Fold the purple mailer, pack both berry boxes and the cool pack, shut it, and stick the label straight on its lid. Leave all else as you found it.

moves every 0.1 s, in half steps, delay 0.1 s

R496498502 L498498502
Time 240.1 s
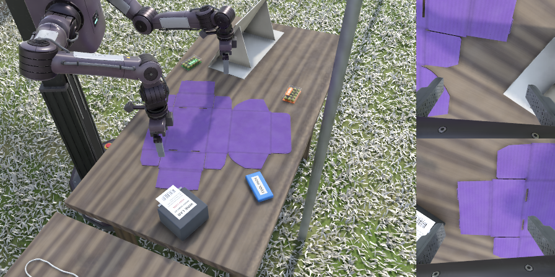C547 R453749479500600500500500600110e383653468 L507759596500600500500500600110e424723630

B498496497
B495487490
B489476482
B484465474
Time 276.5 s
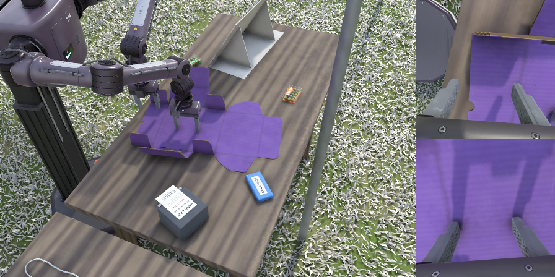C547 R467789533500600500402500520070e417686489 L427783558506600499598493481069e438676621

R498524498 L500530498
R498526498 L502512500
hold
R496528498
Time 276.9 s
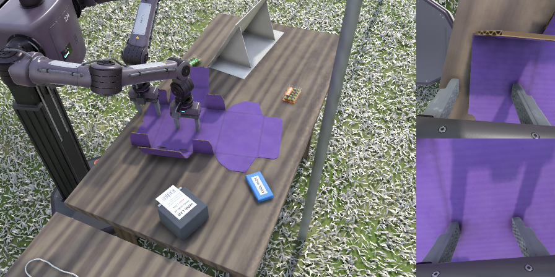C547 R467789533500600500402500519070e417688490 L426789557507600499598493481069e438682619

hold
hold
L510502499
L518502497
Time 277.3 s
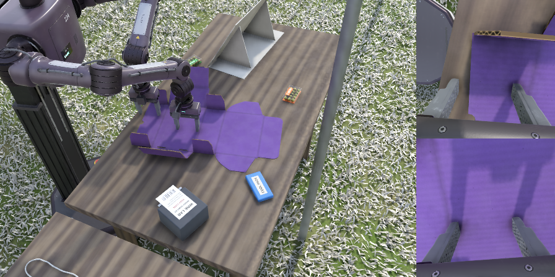C547 R467789533500600500402500519070e417688490 L426789557506600499598494481070e438682619

R492528499 L528502496
R486528501 L532500494
L526498496
L514496499
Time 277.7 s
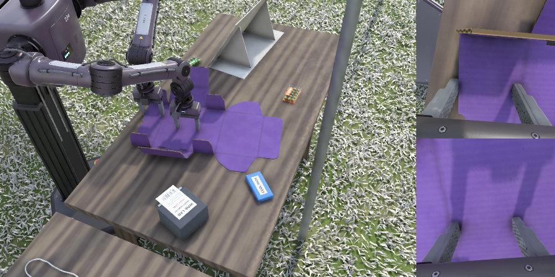C547 R467789533500600500402500519070e417688489 L430789557505600499598495480071e438682619

L512488499
L512480499
L514472497499500492500
L516468497497500492500
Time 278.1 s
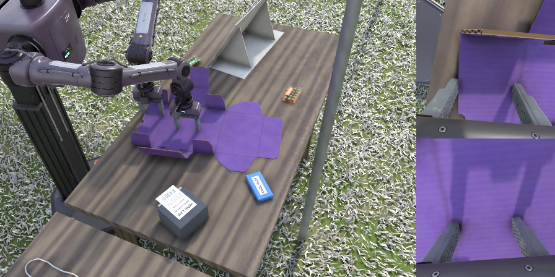C547 R467789533500600500402500519070e417688489 L430787557506600499598494480071e438682620

L518468497497498492500
L520468497499498492500
L518478497
hold
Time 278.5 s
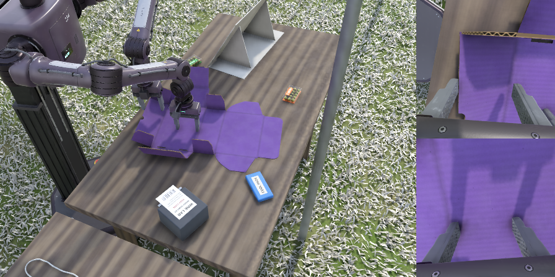C547 R467789533500600500402500519070e417688489 L431781556509600498598491481071e438678621

hold
R492528499 L496496502499500492500
R496528500 L480502505499500488500
L478526504499500492500e501508484
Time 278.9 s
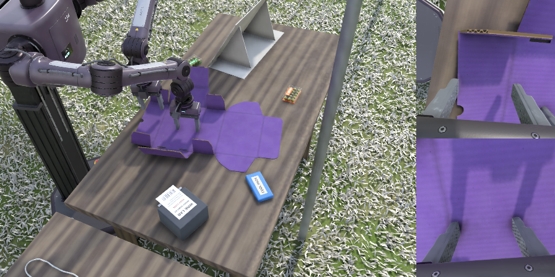C547 R467789533500600500402500519070e417688489 L430781557512599498597488481069e438678621

L490544501498500494500e503524484
R494528500 L506530500e503520492
R492528499 L516504499498500496490
L522474496499500492500
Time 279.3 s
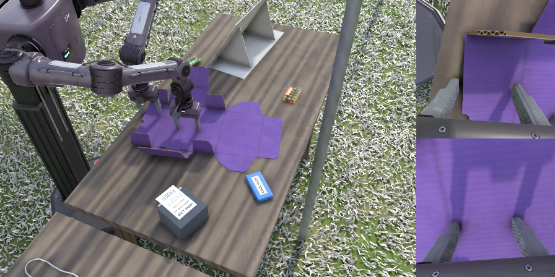C547 R467789533500600500402500519070e417688489 L429787557516599497597484481069e438681619

L524452494497500488476
L539446491497500492500
L551452488498498498480
R490528501 L547470489500498502500
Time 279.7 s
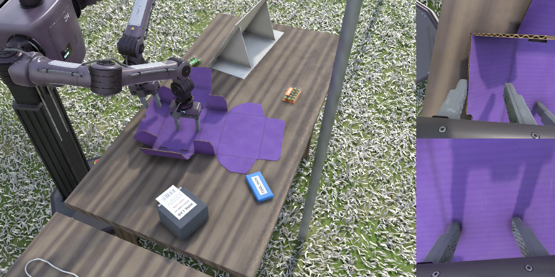C547 R467789533500600500402500520069e417688490 L432778557519598496596481480040e438676621

R492528501 L535486492501498508485
L524494496503498512500
R494528500 L518496497503500514500
L516498497503500518500e500498498
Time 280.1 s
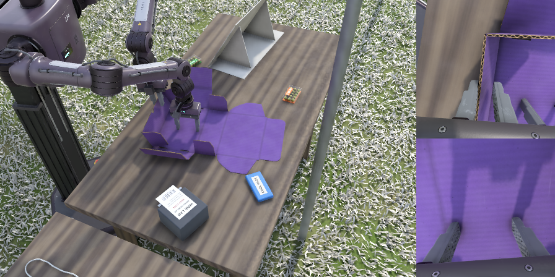C547 R467789533500600500402500520069e417688490 L438775555512599498597488481019e438674622

L514504497503498518495e501500490
L512528499503498512500
L508552501
L504558500
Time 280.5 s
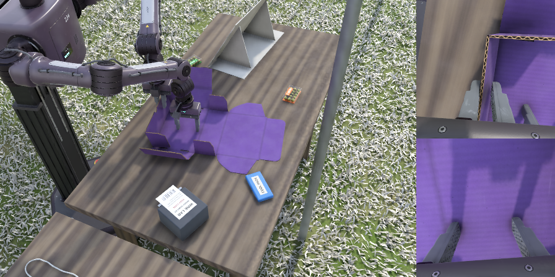C547 R467789533500600500402500520069e417688490 L441779554500600500598500481014e438675620

L502550500
L500542502
L498534502500500502492
L494528504500500504492
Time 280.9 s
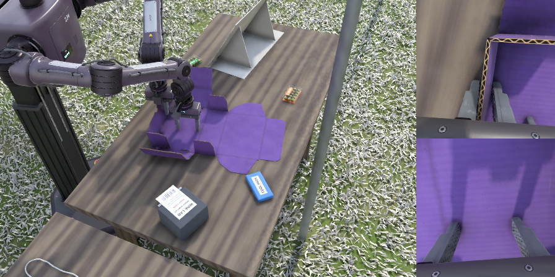C547 R467789533500600500402500520069e417688490 L442786554502600500598498481015e438681618

L492522503502500504492
L492520503
L488520505501500508495
hold
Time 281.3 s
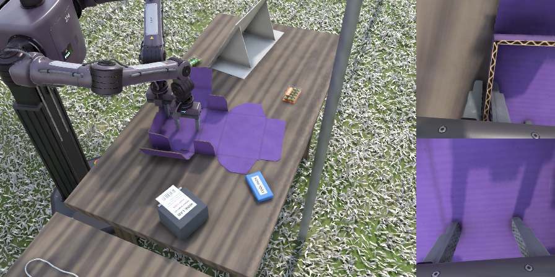C547 R467789533500600500402500520069e417688489 L444789554504600500598496481006e438682617

L479516507501500508500
L479516507
hold
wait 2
R496510500500500500540 L479518507
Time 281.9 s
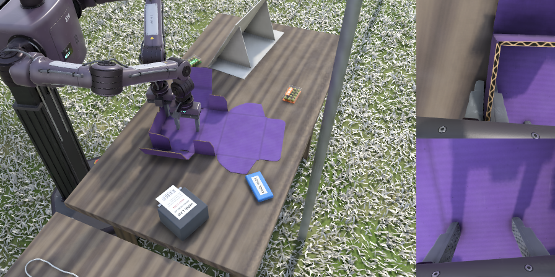C547 R467789533500600500402500520069e417688489 L444789554504600499598496481004e438682618

R496492494500500500540 L479522507
R506468466500502500540 L481524507
R520448437 L481526507
R541458427500502500500 L481530507
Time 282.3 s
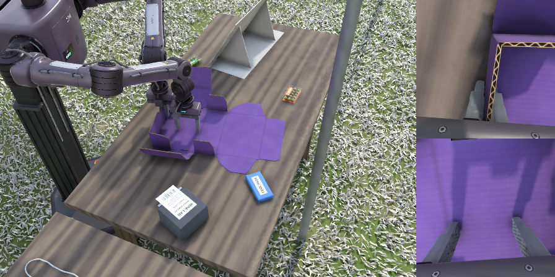C547 R468786530500600500402500520070e416686486 L443789554503600499598497481003e438682618

R561480432 L481532507
R571496435
R563506430
R532504420
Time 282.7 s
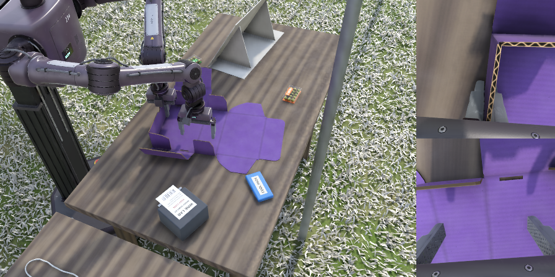C547 R480781514500600500402500521110e417684487 L443789554504600499598496481003e438683618

R500500414
R490498441
hold
hold
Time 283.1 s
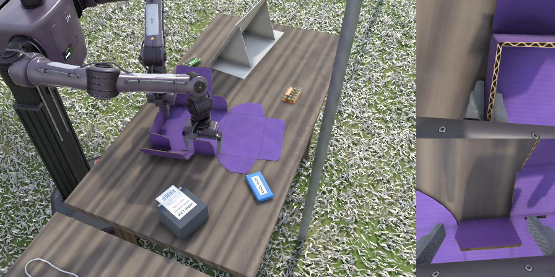C547 R483781498500600500402500521110e415685483 L443789554504600499598496481003e438683618

hold
R490502503
R478502504
R476502504
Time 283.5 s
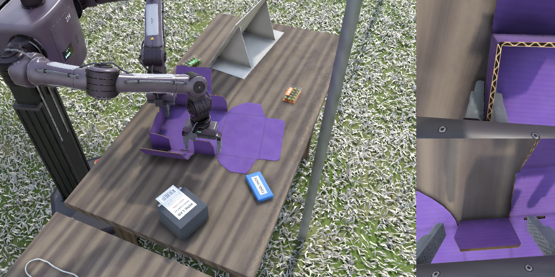C547 R483781499500600500402500521110e415685482 L444789554504600499598496481003e438683618

R478500504e495490486
R477484506502500506500
R474466504503500514492
R472460504503500516500
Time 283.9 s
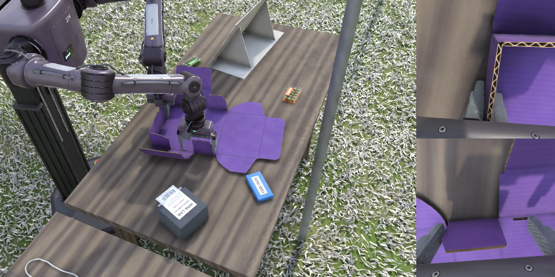C547 R479780500499600500402499521110e414682478 L443789554504600499598496480003e438683618

R468462504503500516480
R464466505503500514500
R459470507503500510474e495476492
R455478509e491470485
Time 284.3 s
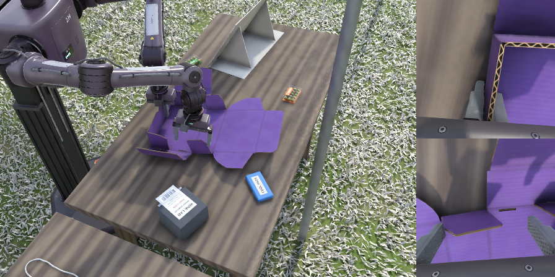C547 R474771500490599502403490521110e413677477 L443789554503600499598497480004e438683618

R453486511500498504471e486472477
R449494512500498500500e484482471
R447502512500500500473
R447514512500500500500
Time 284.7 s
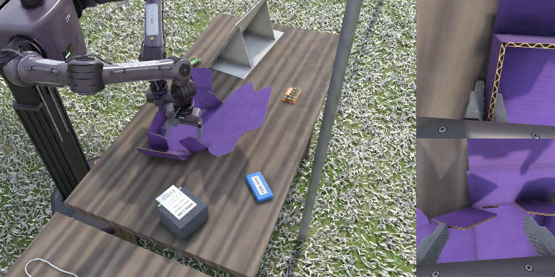C547 R467766502491600502403490521099e409670470 L443789554503600499598497480003e438683618

R451522511500500500500
R453530509500500500500
R459536507500500498500
R474538502508500495500
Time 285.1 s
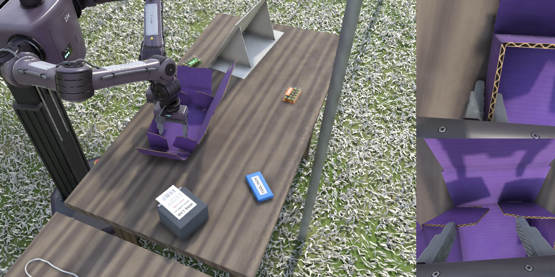C547 R456767505497600501402497521079e404670463 L443789554503600499598497480004e438683618

R492534499519498493500
R501532510524498496500
R506530523528500498500
R506530528530500502500 L486530505
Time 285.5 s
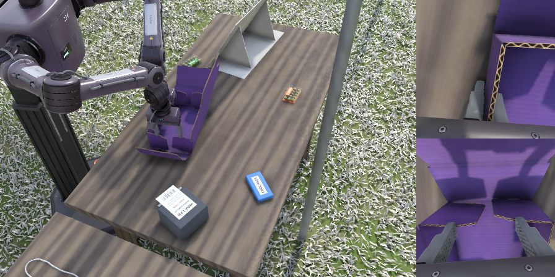C547 R453768507507599511402504520078e398673454 L443789554504600499598496480004e438683618

R504530524528500504500 L486528505
R501528510518500505500 L486524505
R496524498 L488522505
hold
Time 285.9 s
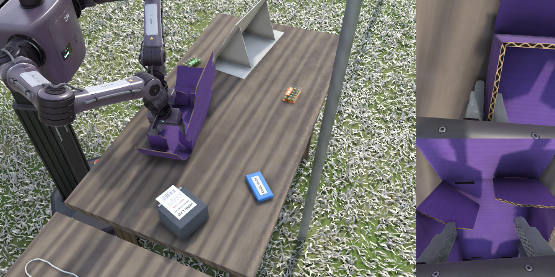C547 R455769513511595530402505520079e394677449 L443789554503600499598497480004e438683618

hold
R493518491501502518500
R493514489502500526500
R493516485498494524500e528494528
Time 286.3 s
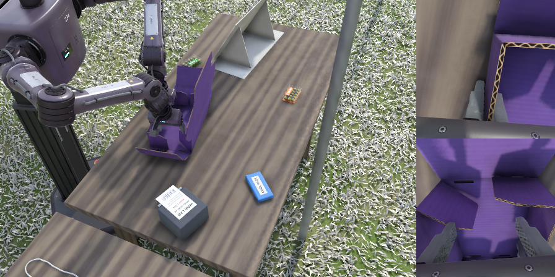C547 R455769513510595531402504520079e394677449 L443789554503600499598497480004e438683618

R491518481497488520500e528492530 Le500508494
R490520477495480516500
R490522473493474510500
R490524475491476507500
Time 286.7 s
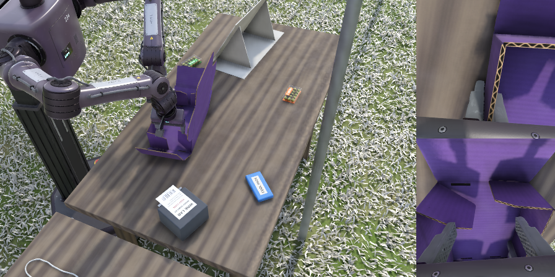C547 R455768511496595531401493509079e398675453 L443789554503600499598497480004e438682617

R490526477491480507500
R491524483493488508500
hold
R495524492
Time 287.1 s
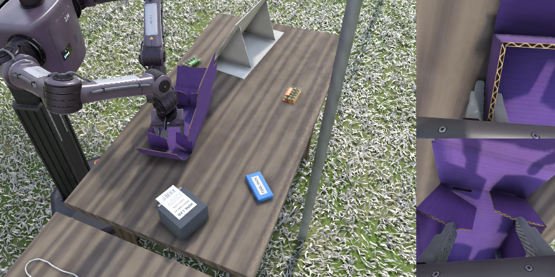C547 R454768508493596527400495493079e399672454 L443789554503600499598497480004e438682617

hold
R495526492497500508500
R493530491498500500500
R490534493499502492500
R488536493499504492500
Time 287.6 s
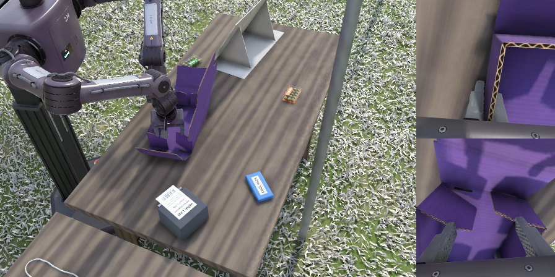C547 R454768508496596527400498492079e397673453 L443789554503600499598497480004e438682617

R490534495500506494500
R492532499502514498500
R491532507502524502500
R489532513502532504500
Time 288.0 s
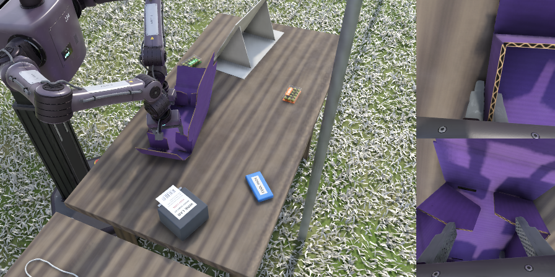C547 R454769508506595529400507497079e393675448 L443789554501600500598498480003e438682617

R489532515502534504500 L488522505
R489532507500520504500
hold
hold
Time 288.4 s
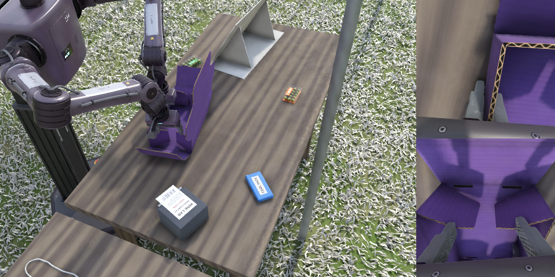C547 R453769511511595531401506516079e391677446 L443789554502600500598498480003e438682617

hold
L488520505502498504526
L488518505
L488516505
L488514505
L488512505
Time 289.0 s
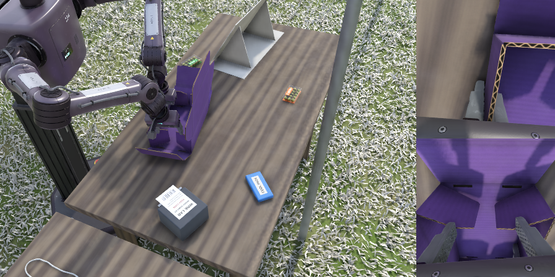C547 R453770511511594531402506517079e391677446 L443789554502600500598498480004e438682617

L494510504
L506510502
L506500500
L506462500
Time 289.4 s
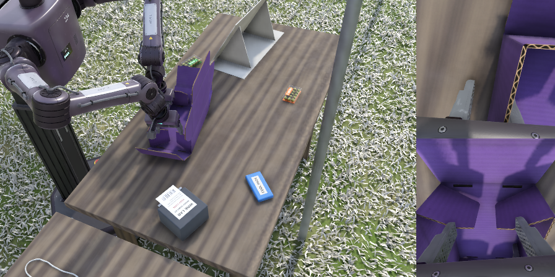C547 R453770511512594531402506517079e391677447 L440789554500600500598500480029e438682618

L502418502
L500396506
L503400510500502500540e488438525
Re510502507 L507428517498516500500
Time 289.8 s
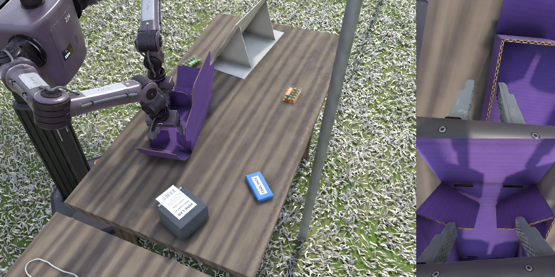C547 R454770511512594531402507517079e391677446 L442771555500600500598500481029e438674622

L508458523496530498500
L512472527494536498500
L514476531494536498500
L516478533494536496500
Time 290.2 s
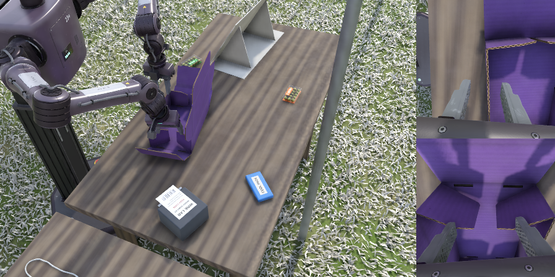C547 R454770511512594531402507517079e391676446 L444761561502600496591497459047e435666630

L516478531494536496500
L514478533496536496500
L514478533496536496500
L514480533494536498500
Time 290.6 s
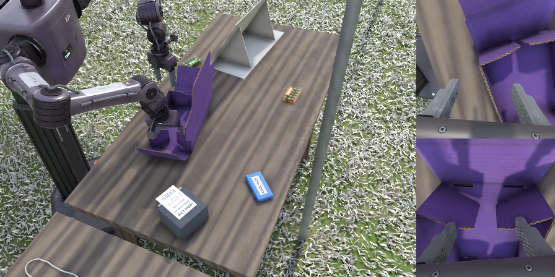C547 R454770511512594531402507517079e391676446 L447756568503600491576492436069e431663641

L516480533494536498500
L516482533494536496500
L516486533494536496500
L521492540492534493500e471500544
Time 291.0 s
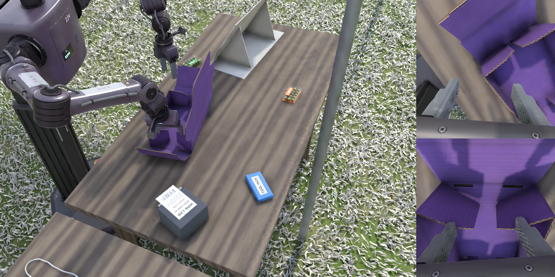C547 R454770511512594531402507517079e391676446 L450752575503599486558487420069e425661651

L527498544489534491500e464506552
L527502546487534491500
L529506548487532491500
L529508548487532489500
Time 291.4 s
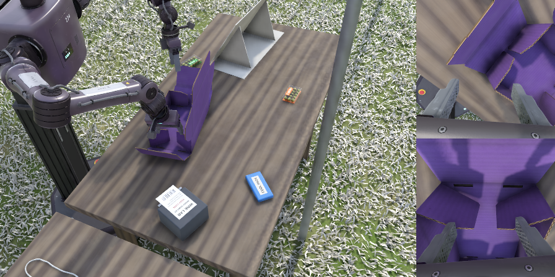C547 R454770511512594531402507517079e391677446 L456751584504597477534477409069e417663662

L529508546487532489500
L529508546487532491500
L529508546487534491500e476530528
L527508548487534489500e478524523
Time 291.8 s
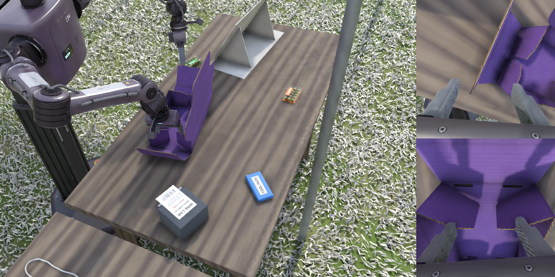C547 R454770511512594531402507517079e391676446 L463753597504593464505464407069e410668672

L525508548487534489500e485516513
L523510540487532489500e491520509
L520522531487530491500e500520504
L513546519478522498500e508526501
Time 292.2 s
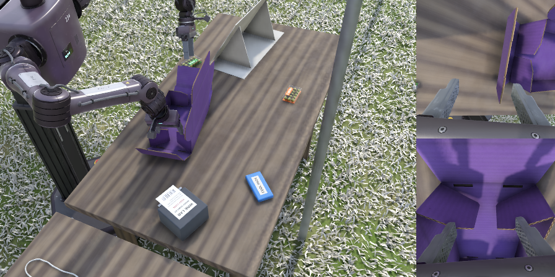C547 R454770511512594531402507517079e391676446 L469756607500589454479455413069e406674676

L506566500470512504500e515532493
L496570476465506508500
L489560457467504508500
L490536467480502505500
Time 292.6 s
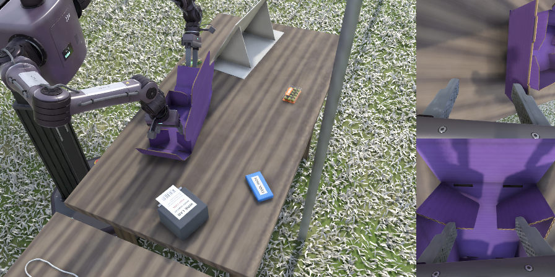C547 R454770512512594531402507517079e391676446 L469770606492575435473435429069e408680675

hold
hold
hold
hold
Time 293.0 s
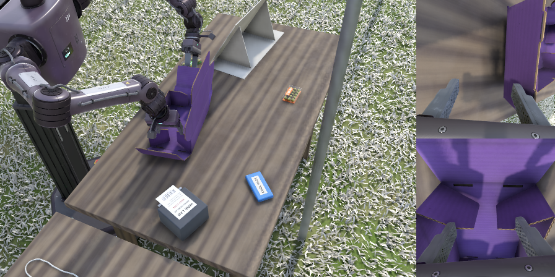C547 R454770512512594531402507517079e391676446 L469772603491571430474431433069e410683674

hold
L500500496
L500500494
hold
L500500496
hold
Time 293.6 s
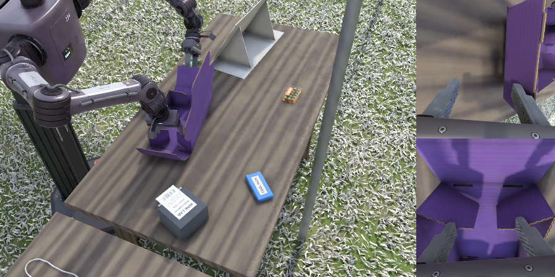C547 R454770512512594531402507517079e391676446 L469773603491571430474431433069e410683674

hold
L494486474498500500509
L489474449494502502510
L486478439492502501500
L484486437492500501500
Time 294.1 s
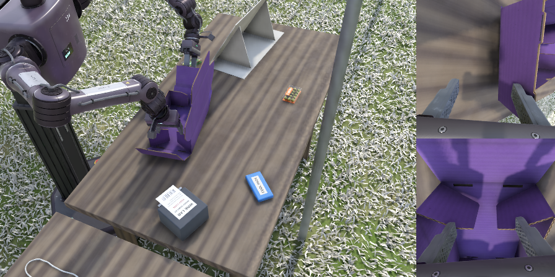C547 R454770512512594531402507517079e391676446 L468770597490570429474429434069e410683673

L484492437494500504500
L482496437494502502500
L482500437496500500500
L482504437496500502493
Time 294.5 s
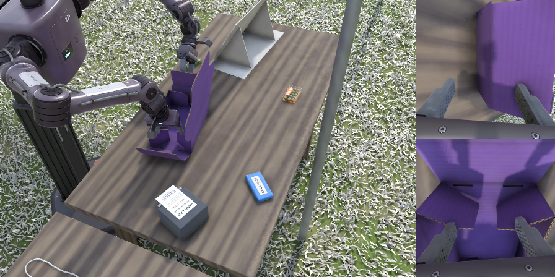C547 R454770512512594531402507517079e391676446 L464768584489565425474425439080e412685672

L484504437
L484500439502500500500e522500477
R490526493 L484496439508500497500
R490524493 L486496443516498495492
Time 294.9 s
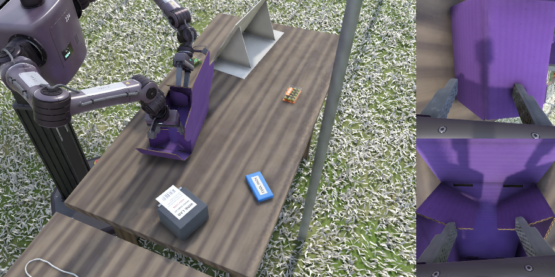C547 R454770512512594531402507517079e391676446 L461768570488564424475424440073e416687668

R490522493 L493498461523498494500
R490520493 L497502484529496492497
L498506494531496492500
R490520493 L498508494531496492495
